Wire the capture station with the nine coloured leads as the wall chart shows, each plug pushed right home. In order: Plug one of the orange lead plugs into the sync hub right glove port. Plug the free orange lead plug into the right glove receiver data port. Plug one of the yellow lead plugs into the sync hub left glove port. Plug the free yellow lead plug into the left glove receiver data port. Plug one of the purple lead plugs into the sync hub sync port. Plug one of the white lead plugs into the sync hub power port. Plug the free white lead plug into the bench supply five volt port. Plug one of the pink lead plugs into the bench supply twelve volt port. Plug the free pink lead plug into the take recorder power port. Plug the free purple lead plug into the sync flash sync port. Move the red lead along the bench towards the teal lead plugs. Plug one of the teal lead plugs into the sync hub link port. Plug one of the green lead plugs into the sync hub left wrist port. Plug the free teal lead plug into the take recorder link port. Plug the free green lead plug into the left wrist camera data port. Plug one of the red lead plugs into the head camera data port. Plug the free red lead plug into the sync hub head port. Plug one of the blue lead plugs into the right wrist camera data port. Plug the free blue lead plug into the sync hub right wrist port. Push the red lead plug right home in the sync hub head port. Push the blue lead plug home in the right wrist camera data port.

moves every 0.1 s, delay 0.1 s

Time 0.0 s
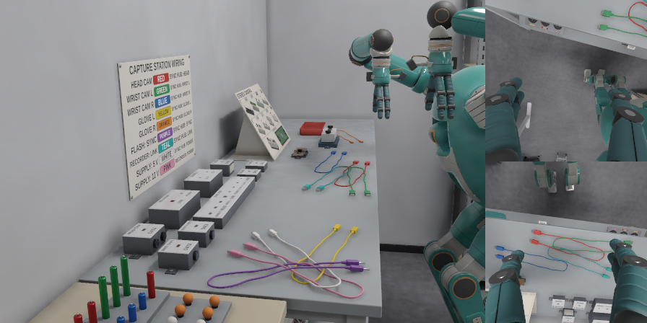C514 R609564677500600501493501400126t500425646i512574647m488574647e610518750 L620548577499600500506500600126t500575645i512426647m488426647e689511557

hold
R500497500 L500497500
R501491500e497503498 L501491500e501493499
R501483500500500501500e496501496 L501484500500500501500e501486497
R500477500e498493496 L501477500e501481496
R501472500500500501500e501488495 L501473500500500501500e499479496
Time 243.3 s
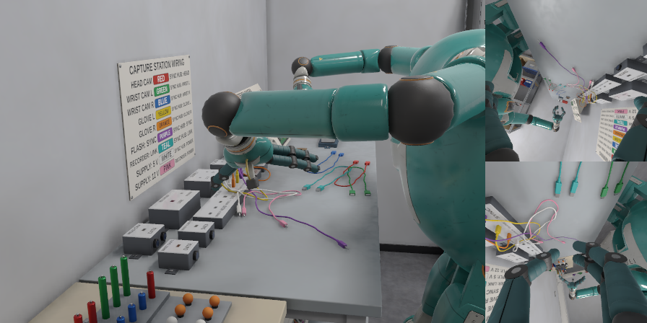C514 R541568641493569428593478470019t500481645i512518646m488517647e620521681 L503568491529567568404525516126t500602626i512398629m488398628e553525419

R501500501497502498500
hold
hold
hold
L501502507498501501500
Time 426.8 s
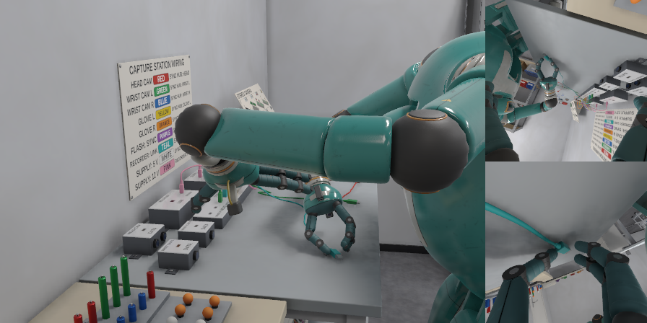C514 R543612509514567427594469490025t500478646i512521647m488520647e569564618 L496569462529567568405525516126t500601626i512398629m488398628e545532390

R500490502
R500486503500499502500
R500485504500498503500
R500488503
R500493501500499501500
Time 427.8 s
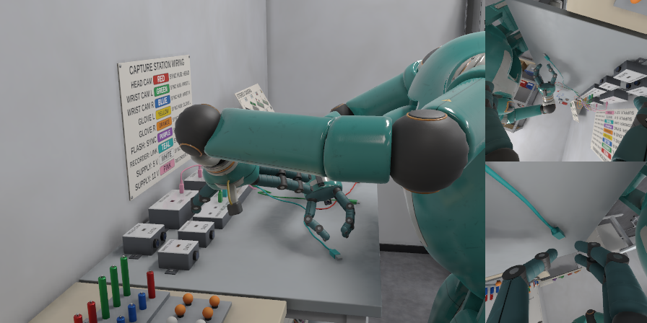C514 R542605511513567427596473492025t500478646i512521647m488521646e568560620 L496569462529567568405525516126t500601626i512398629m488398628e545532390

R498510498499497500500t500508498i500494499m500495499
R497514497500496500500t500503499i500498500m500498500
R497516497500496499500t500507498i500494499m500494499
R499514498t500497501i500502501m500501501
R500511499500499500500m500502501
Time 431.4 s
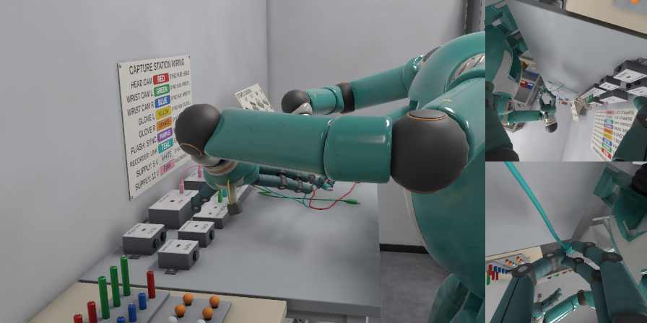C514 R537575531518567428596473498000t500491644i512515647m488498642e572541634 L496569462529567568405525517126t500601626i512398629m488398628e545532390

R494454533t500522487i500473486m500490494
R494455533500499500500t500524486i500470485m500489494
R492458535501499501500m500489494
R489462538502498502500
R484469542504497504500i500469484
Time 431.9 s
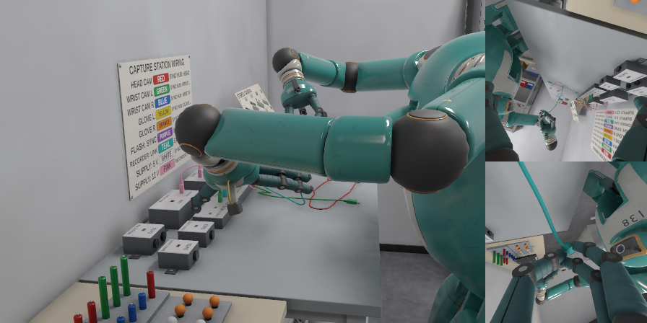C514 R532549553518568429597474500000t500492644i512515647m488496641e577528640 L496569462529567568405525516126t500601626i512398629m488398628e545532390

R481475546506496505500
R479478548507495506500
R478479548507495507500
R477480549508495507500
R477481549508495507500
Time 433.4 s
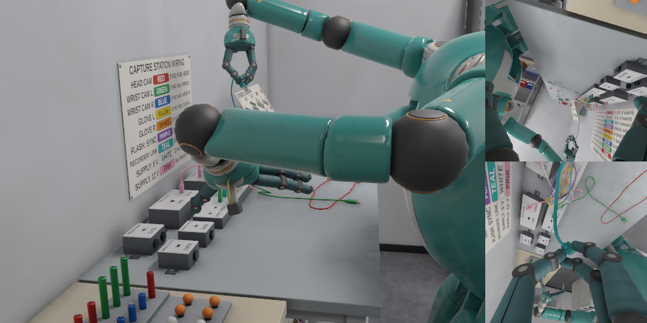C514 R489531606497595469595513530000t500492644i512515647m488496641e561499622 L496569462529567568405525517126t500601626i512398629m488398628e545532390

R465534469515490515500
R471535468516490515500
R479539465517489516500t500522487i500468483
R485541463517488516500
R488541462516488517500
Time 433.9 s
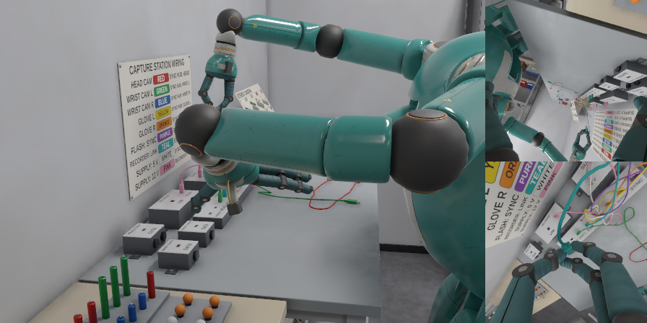C514 R473551588472596495580526554000t500492644i512515647m488496641e557506619 L496569462529567568405525517126t500601626i512398629m488398628e545532390

R489542462516488517500t500520489i500470484m500491495
R489542465516489516500t500521489
R488541471515490514500t500516492i500473487m500495497
R486538481512492512500t500510496i500478490m500499500
R485535491509494509500t500509496i500479490m500501500
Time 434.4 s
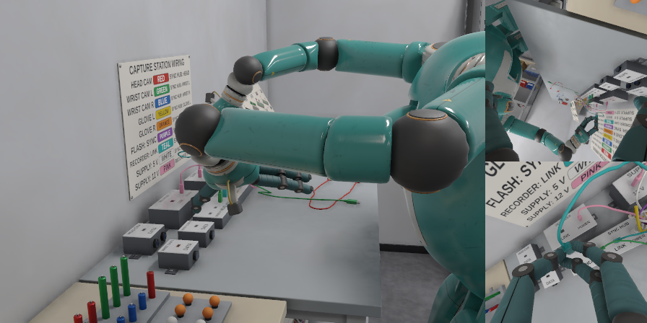C514 R465576569443581512556528578000t500491644i512514647m488496642e551516613 L496569462529567568405525516126t500601626i512398629m488398628e545532390

R485531499507495506500t500508497i500481491m500501500
R486527503505497505500e495515492
R489520503503498503500e496510494
R493512502502499502500t500510496i500482492
R497506501
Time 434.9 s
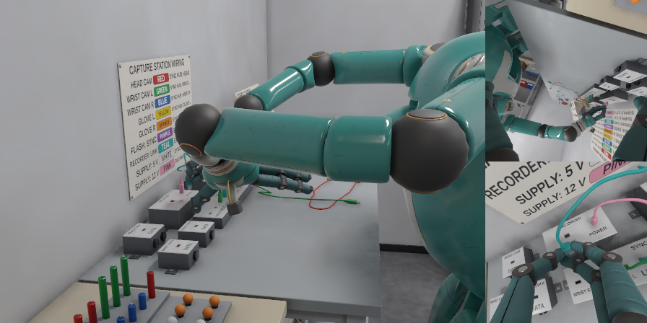C514 R459588569436575515549525583000t500490645i512514647m488498642e549523609 L496569462529567568405525516126t500601626i512398629m488398628e545532390

hold
hold
hold
R494501502499501500500
R488503503498502501500
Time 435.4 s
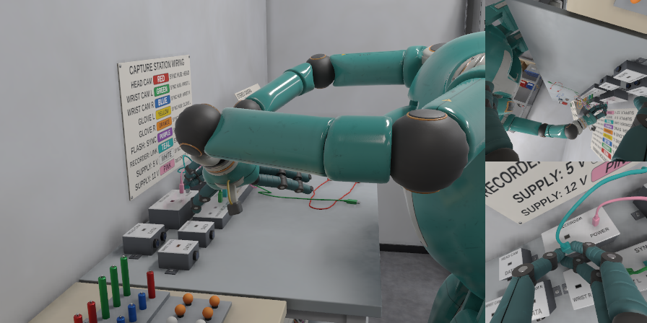C514 R458589569435574516550526583000t500490645i512514647m488498642e548524608 L496569462529567568405525516126t500601626i512398629m488398628e545532390

R482505504498504501500
R479506505497505501500
R482506504497504501500
R488507503499503501500
R494507502
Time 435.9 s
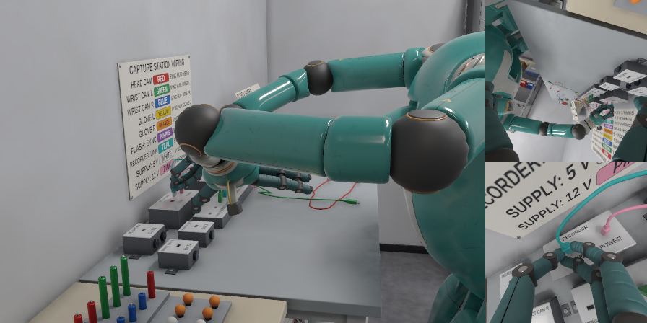C514 R448592571435574517555530578000t500490645i512514647m488498642e546528602 L496569462529567568405525516126t500601626i512398629m488398628e545532390

R498508500
R500507500
R500506500
R500504500
R500503500
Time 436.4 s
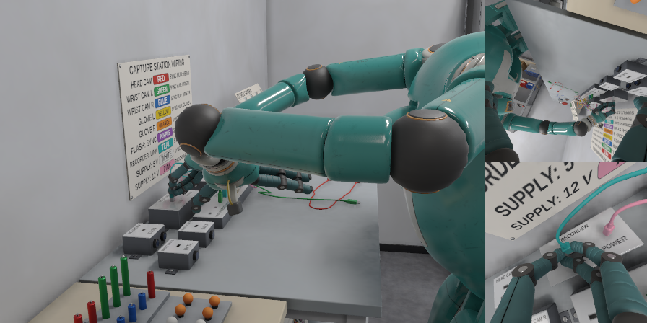C514 R448596571435574517555530578000t500490645i512514647m488498642e545531601 L496569462529567568405525517126t500601626i512398629m488398628e545532390

hold
hold
Rt500512495i500481492m500498500
Rt500515493i500479490m500496498
Rt500520489i500475487m500492495
R500501500t500525485i500471484m500489493
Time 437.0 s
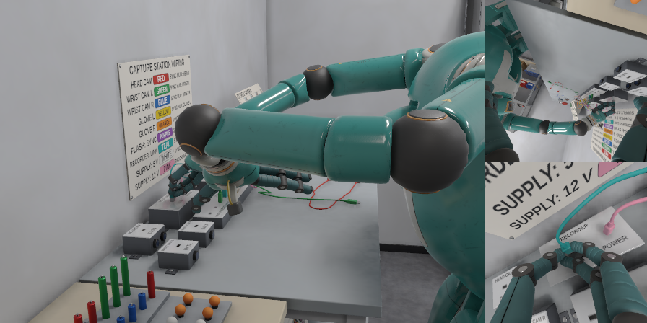C514 R448596571435574517555530578000t500490645i512514647m488497642e545531600 L496569462529567568405525516126t500601626i512398629m488398628e545532390

R500502500t500528483i500468482m500487492
R500505500t500522487i500471485m500492495
R500507500t500521489i500472486m500493496
R500508500t500524487i500470484m500491495
R500509500t500527484i500468482m500489493
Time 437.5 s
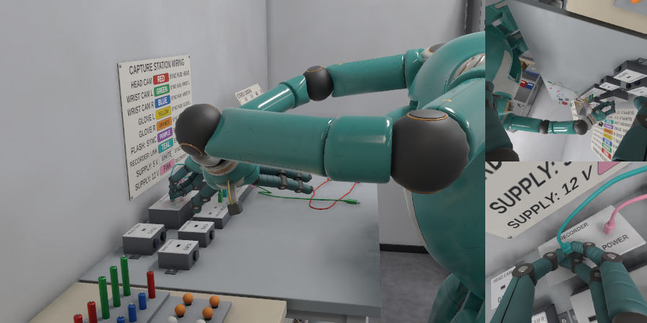C514 R448597571435574518555530578000t500491644i512514647m488495641e545532600 L496569462529567568405525517126t500601626i512398629m488398628e545532390

R500511500t500528482i500467481m500487492
R500512500i500466481
R500512501
R501513501499500499500
hold
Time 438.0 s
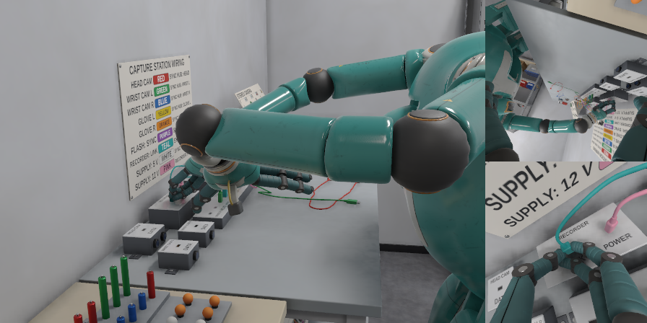C514 R448599571434573518554530578000t500491644i512513646m488494641e545533599 L496569462529567568405525517126t500601626i512398629m488398628e545532390

Rt500531479i500470485
hold
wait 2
Lt500497503i500504503m500504503
Lt500489511i500512510m500513510
Lt500480516i500522515m500522515
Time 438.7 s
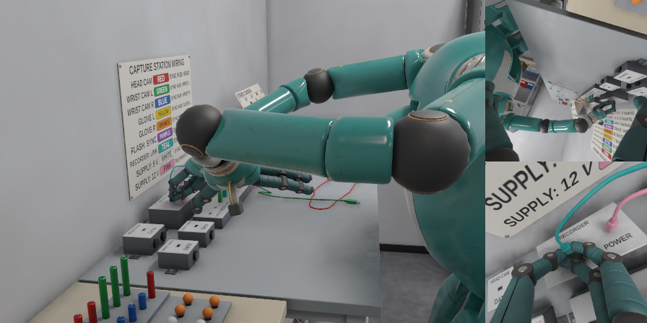C514 R448599571434573518554531578000t500491644i512514646m488494641e545533600 L496569462529567568405525516126t500598629i512402632m488402632e545532390

Lt500477516i500524515m500524515
hold
hold
Rt500530479m500489492
Rt500529479m500490492
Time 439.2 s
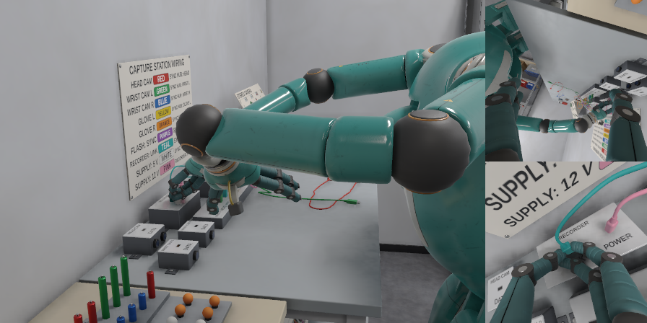C514 R448599571434573518554531578000t500491644i512514646m488494641e545533600 L496569462529567568405525517126t500576645i512425647m488425647e545532390

R501511501t500523486i500477490m500493494 L499500501500501500500t500495500i500505500m500505500
R501506500t500507497i500492498m500499499 L502501503500504500500t500488500i500513500m500513500
R501500499t500498500i500501500m500503501 L507504507500508500500t500489500
R500499499t500496500i500502500m500504501 L514507513500515500500t500490499i500510499m500510499
R500498499t500496500i500503500m500505501 L521509518500521500500t500493500i500510500m500511500
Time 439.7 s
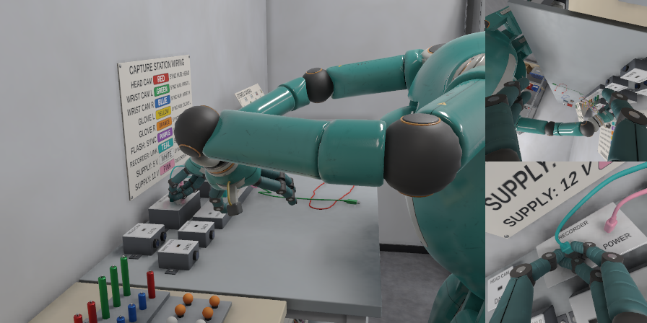C514 R448599571435574517555530578002t500488644i512516647m488496640e545533600 L501571466541567562409525533104t500561645i512440647m488440647e542535392

R501497499t500495500i500503500m500506501 L526512521500525500500t500494500i500511500m500511500
R504496498t500493501i500506500m500518504 L529514522500527500500t500494500i500512500m500512500
R508493497t500494501m500518504 L529514523500527500500t500494500i500511500m500511500
R512487497i500502500m500515504 L529514524500528500500t500493500i500511500m500512500
R517481497t500498501i500498500m500509503 L530514524500528500500t500492500i500512500m500512500e480510531
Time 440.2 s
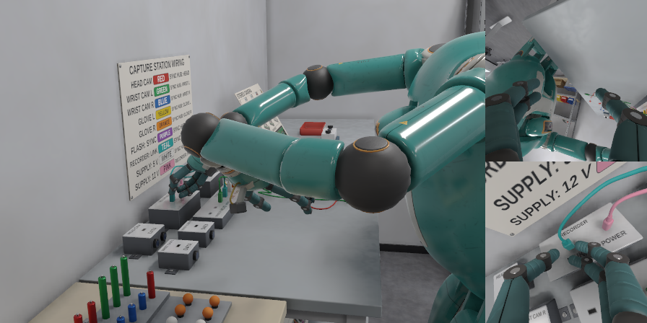C514 R452593570435574517555530578022t500480645i512522647m488516645e546529603 L517578479566567534437524574077t500552646i512457647m488458647e531544405

R521478497498501498500 L530514524500528500500t500491500i500512500m500512500e479498531
R526478501495503496500 L530514523499528500500t500491500i500512500m500512500e479495533
R531480507491506494500 L530514523499527500500t500491500i500512500m500512500e479495536
R536485514487509491500 L530514523500527500500t500491500i500512500m500512500e480493539
R538489519483511488500 L529512522500527500500t500488500i500506500m500506500e482493542
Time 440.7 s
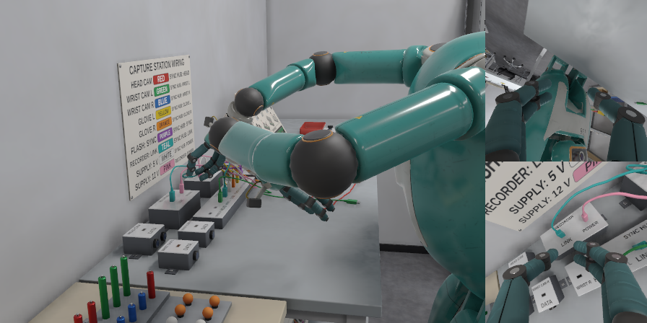C514 R467583573443581513564534569023t500479645i512519647m488519647e553521616 L532585491574567499479525594048t500539646i512473647m488474647e519542424

R540491522481513487500 L524510519500525500500t500488500i500506500m500506500e485491542
R541492524481513487500 L518509514500522500500t500488500i500504500e488489538
R540491523481513487500 L509505508500516500500t500497500i500502500m500502500e493489527
R540492523480513487500 L504502503500510500500t500491497i500509497m500509497e496493516
R538491523481513487500 L501501500500505500500t500496500i500501500m500501500e498496507
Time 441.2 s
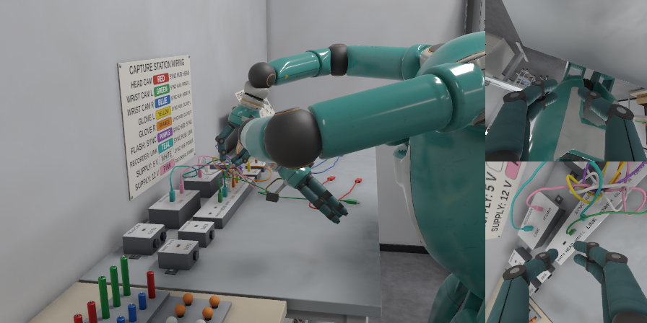C514 R489577585465593493586535537023t500479645i512519647m488519647e569517634 L540588497569567472514525596028t500526645i512480646m488481646e513536442

R537493522481513487500 Lt500492498i500505499m500505499
R536492521481513487500 Lt500484495i500511497m500510497
R535493521481512487500e533496517 Lt500500501i500498501m500497501
R534493521481512488500e533496515
R535494520480513487500e534498513 Li500492502m500492502
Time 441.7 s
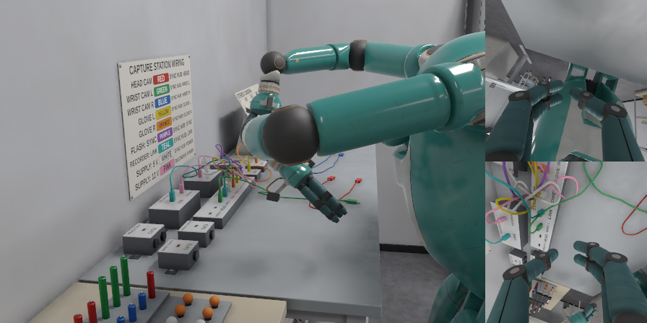C514 R509573597484593466598519504023t500479645i512519647m488519647e588515645 L540589497569567471515525596017t500518645i512484646m488484646e513536442

R535493520480513487500 Lt500503501
R534493520481513487500
R534494520481512487500
R533493519481512488500
R527495516483511489500
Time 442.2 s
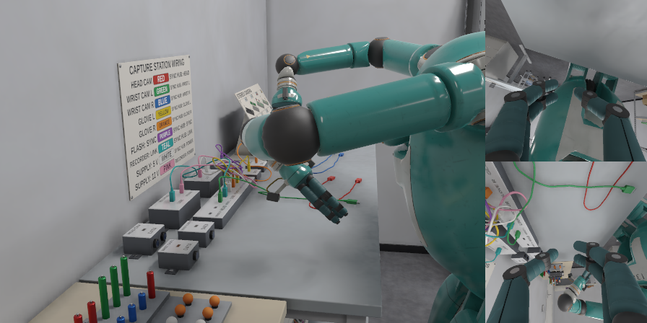C514 R528568608493578437597491477023t500479645i512519647m488519647e606514650 L540589497569567471515525596024t500521646i512480647m488480647e513536442

R520496511485509491500
R511498506490507493500
R504500503494504495500
R501501501497502498500
hold
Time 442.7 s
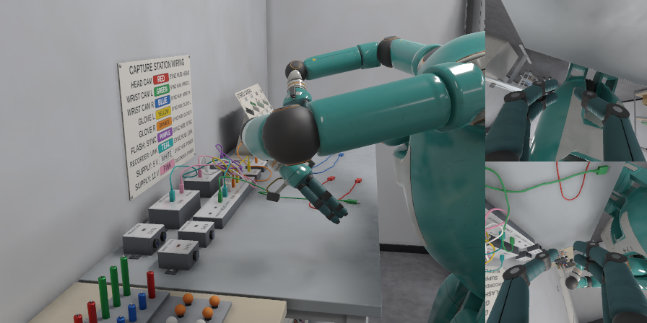C514 R534567612493567426592475469023t500479645i512519647m488519647e611514651 L540589497569567471515525596024t500521646i512480647m488480647e513536442

hold
R500500500
hold
B500498500
B500495500
B500492500
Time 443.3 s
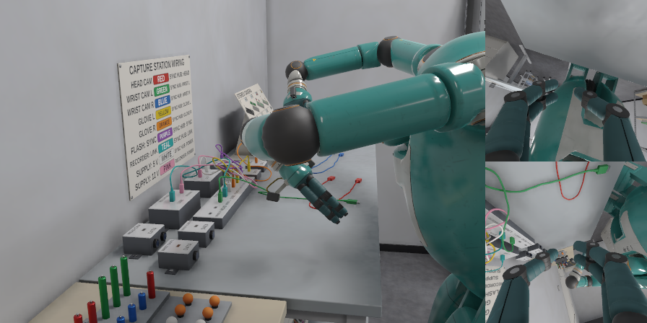C514 R534567612493567426592475469023t500479645i512519647m488519647e611514652 L540589497569567472515525596024t500521646i512480647m488480647e513536443

B500489500
L500500501 B500486500
B500483500
B500480500
B500478500
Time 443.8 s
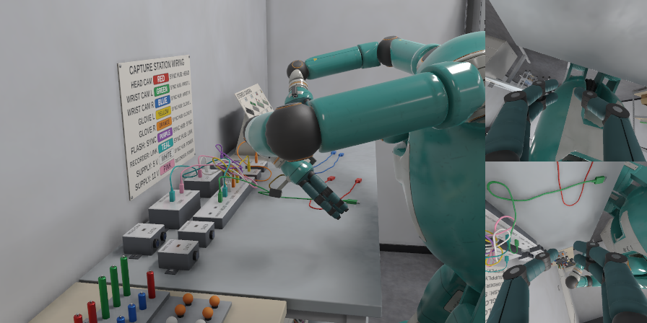C514 R536567622493567426592475469023t500479645i512519647m488519647e613514660 L542589507569567472515525596024t500521646i512480647m488480647e515536451

B500475499
B500472499
B500470500
B500469500
B500467500
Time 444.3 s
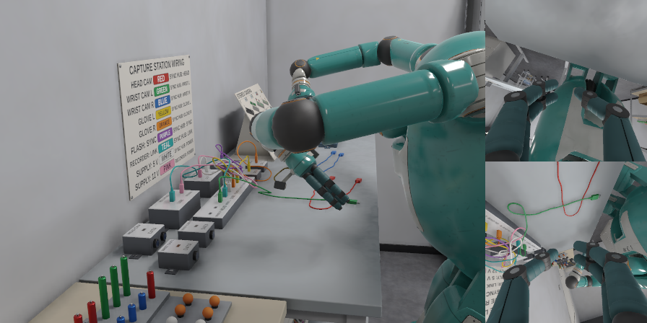C514 R540567636493567426592475469023t500479645i512519647m488519647e617514675 L546589521569567471515525596024t500521646i512480647m488480647e519536467

B500465500
B500464500
B500463499
B500462499
B500462500
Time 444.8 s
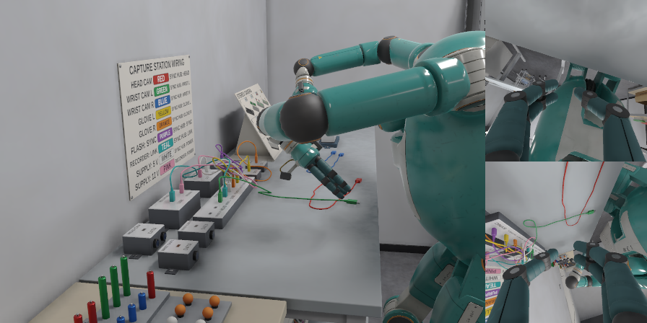C514 R546567658493567426592475469023t500479645i512519647m488519647e622514695 L551589543569567471516525596024t500521646i512480647m488480647e524536486

B500462500
B500462499
B500462499
B500462500
B500463500
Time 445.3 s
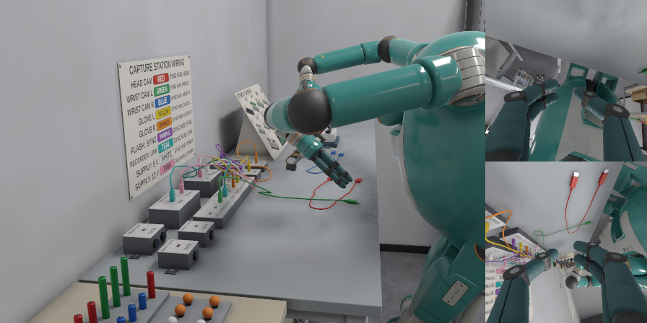C514 R550567676493567426592475469023t500479645i512519647m488519647e628514715 L556589561569567471516525596024t500521646i512480647m488480647e529536507

B500464500
B500466500
B500468500
B500469499
B500471499
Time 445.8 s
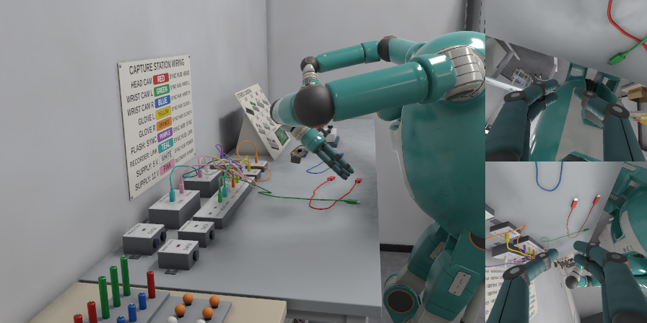C514 R555567695493567426592475469023t500479645i512519647m488519647e633514734 L561589580568567471516525595024t500521646i512480647m488480647e533536525

B500473500
B500476500
B500479500
B500481500
B500484500
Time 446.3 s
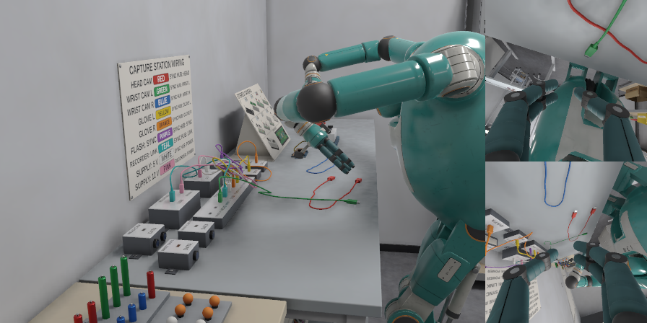C514 R559567708493567426592475469023t500479645i512519647m488519647e636514746 L564589593568567471516525595024t500521646i512480647m488480647e537536538

B500487500
B500490500
B500494500
B500497500
hold
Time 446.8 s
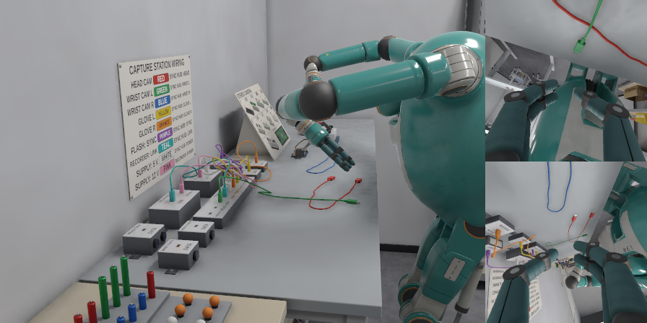C514 R560567712493567426592475469023t500479645i512519647m488519647e637514751 L565589597568567471516525595024t500521646i512480647m488480647e538536543

hold
hold
hold
L500507500
L499516500
L499526499500499500500
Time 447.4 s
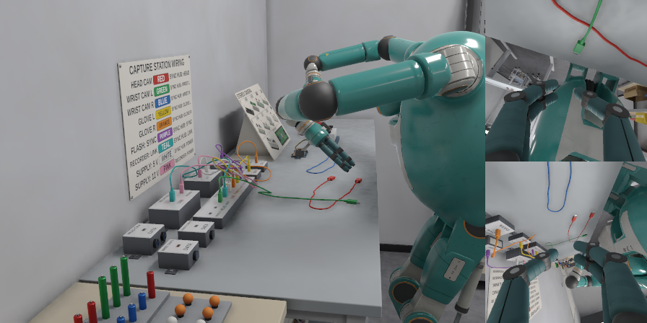C514 R560567712493567426592475469023t500479645i512519647m488519647e637514751 L565591597568567471516525595024t500521646i512480647m488480647e538538543

L498532499
L499528499
L499519500
L499510500
hold
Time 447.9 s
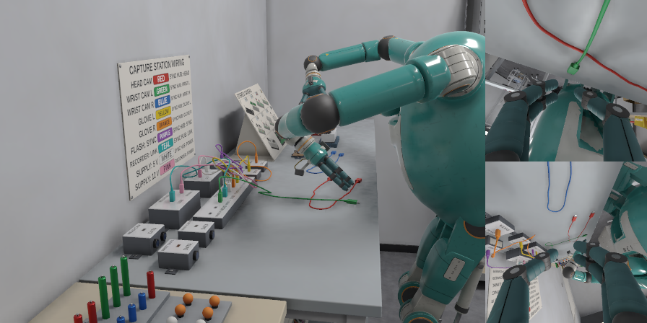C514 R560567712493567426592475469023t500479645i512519647m488519647e637514751 L564605596569567471515525596024t500521646i512480647m488480647e540545544

hold
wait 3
L500499499
hold
hold
hold
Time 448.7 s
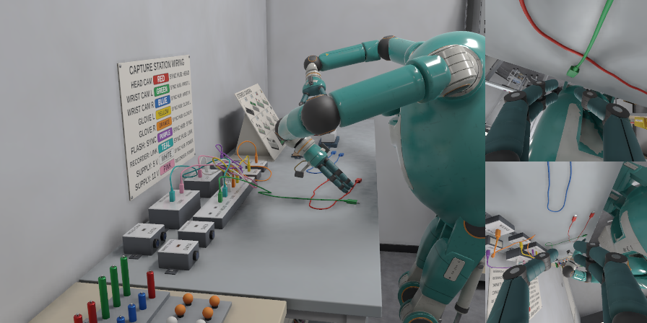C514 R560567712493567426592475469023t500479645i512519647m488519647e637514751 L565604596569567471515525596024t500521646i512480647m488480647e540544544

L501505501500499500500
L502510502
L503515502500498500500
L503517502501498500500
L502515501
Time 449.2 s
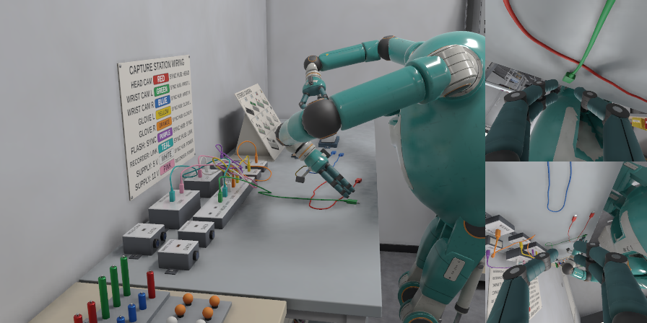C514 R560567712493567426592475469023t500479645i512519647m488519647e637514751 L566610597569567473513525596024t500521646i512480647m488480647e541548544

L501511501
L501508501500500500500
L501506500
hold
L500505498t500503501
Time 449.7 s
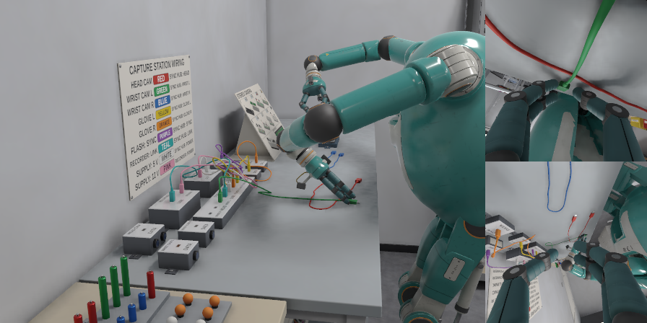C514 R560567712493567426592475469023t500479645i512519647m488519647e637514751 L566613598570567474513524596021t500518644i512480647m488480647e541550545

Lt500504502
Lt500505502
Lt500506502
Lt500499502i500505500m500505500
hold
Lt500498501i500505500m500505500
L500505497t500497501i500506500m500505500
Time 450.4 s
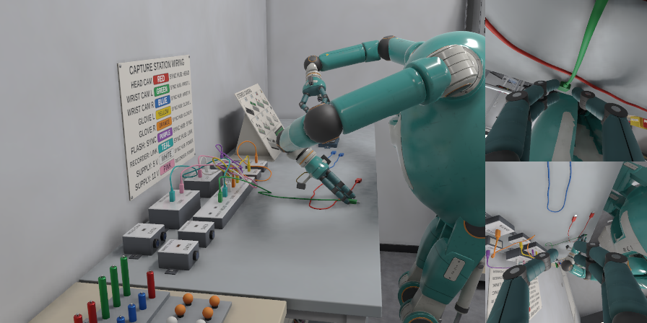C514 R560567712493567426592475469023t500479645i512519647m488519647e637514751 L566613598570567474513524596016t500516645i512483647m488484647e541550545

Lt500496501m500505500
Lt500496501i500506500m500505500
Lt500501500i500501500m500505500
Lm500505500
Lm500505500
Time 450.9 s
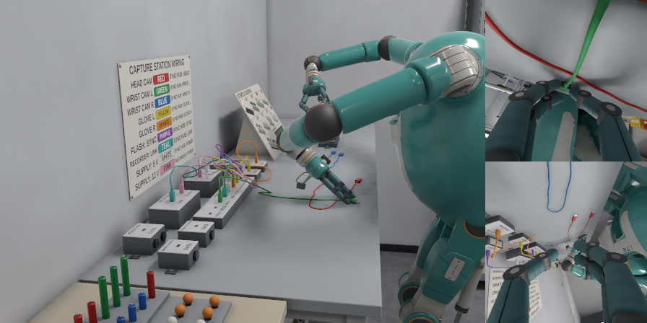C514 R560567712493567426592475469023t500479645i512519647m488519647e637514751 L566613597570567473513525596009t500513646i512484647m488491647e541550545

Lt500497499i500503499m500501499
Lt500494498i500505499m500502498
Lt500490497i500508498m500504498
L500504499i500509498m500505498
L500501499t500492497
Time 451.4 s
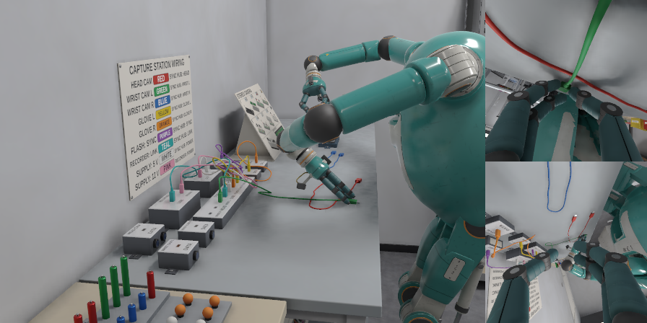C514 R560567712493567426592475469023t500479645i512519647m488519647e637514751 L566613597570567473513525596004t500511645i512484646m488496645e541550545

L499497498
L498489496501500501500i500510497
L495482493501500503500t500494498
L487480485502499506500t500498499i500509497m500498501
L479481477504499509500i500508497m500497501
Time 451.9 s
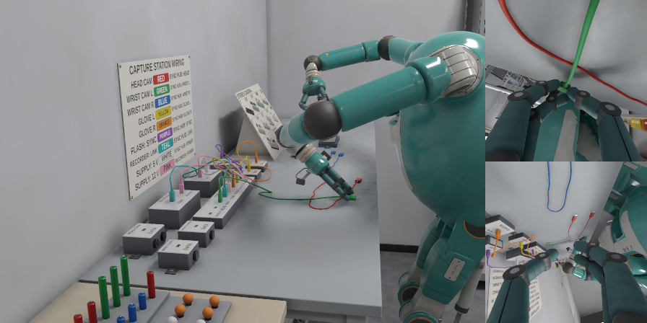C514 R560567712493567426592475469023t500479645i512519647m488519647e637514751 L564608595567570474512524596003t500511645i512483647m488498644e540544539

L472483469505499512500t500498499
L467485463506499515500i500507498
L465487460506499516500t500496499i500506498
L465487461506499516500
L466487461506499516500e519471458
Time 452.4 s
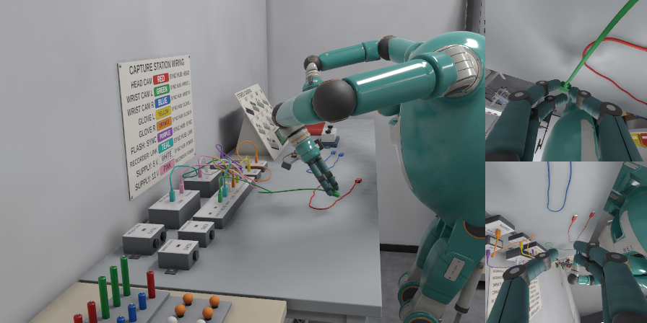C514 R560567712493567426592475469023t500479645i512519647m488519647e637514751 L546599573543589484503517599005t500512645i512484647m488495645e546530516

L466486461506499516500
L466486461506499516500
L465486461506499516500
L465488461506498516500
L465488461506498516500
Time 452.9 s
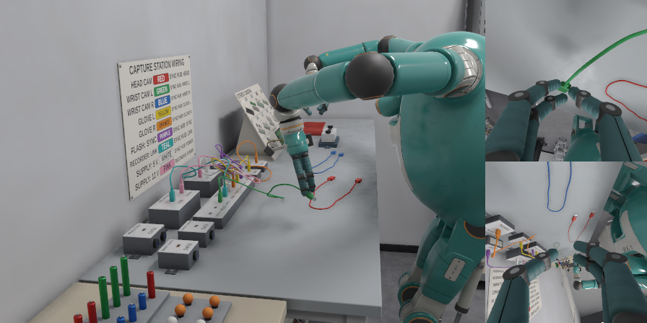C514 R560567712493567426592475469023t500479645i512519647m488519647e637514751 L527591550513599494497506600005t500512646i512484647m488495645e562516496

L465489461506499516500
L465490461506499516500
L465492460506499516500
L464493460506499516500
L464494460506498516500
